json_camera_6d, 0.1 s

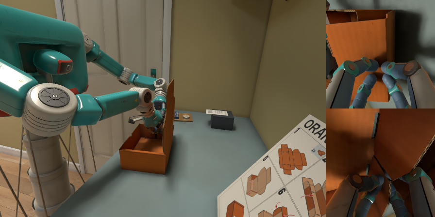R -16 102 750, 32 68 66, 63 -68 39, 2, tips 0 -3 120, 16 0 121, 0 12 123, -7 0 120. L -26 52 800, -9 82 -57, -60 41 68, 15, tips 0 11 122, 14 0 123, 0 -18 125, -13 0 123. Base. Camera 373, 2 -95 -30
{"right": {"position": [-0.016, 0.102, 0.750], "rotation": [-0.708, -0.289, 0.645, 0.628, -0.676, 0.386], "gripper": 0.002, "thumb": [0.000, -0.003, 0.120], "index": [0.016, 0.000, 0.121], "middle": [0.000, 0.012, 0.123], "ring": [-0.007, 0.000, 0.120]}, "left": {"position": [-0.026, 0.052, 0.800], "rotation": [-0.794, -0.405, -0.453, -0.601, 0.413, 0.684], "gripper": 0.015, "thumb": [0.000, 0.011, 0.122], "index": [0.014, 0.000, 0.123], "middle": [0.000, -0.018, 0.125], "ring": [-0.013, 0.000, 0.123]}, "base": [0.000, 0.000, 0.000]}

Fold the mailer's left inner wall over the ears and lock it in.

{"right": {"position": [-0.016, 0.108, 0.752], "rotation": [-0.708, -0.300, 0.639, 0.633, -0.672, 0.385], "gripper": 0.000, "thumb": [0.000, 0.018, 0.103], "index": [-0.015, 0.000, 0.098], "middle": [-0.001, -0.023, 0.093], "ring": [0.022, 0.000, 0.095]}, "left": {"position": [-0.030, 0.061, 0.795], "rotation": [-0.792, -0.411, -0.452, -0.602, 0.405, 0.688], "gripper": 0.017, "thumb": [0.000, 0.018, 0.125], "index": [0.015, 0.000, 0.124], "middle": [0.000, -0.012, 0.123], "ring": [-0.013, 0.000, 0.123]}, "base": [0.000, 0.000, 0.000]}
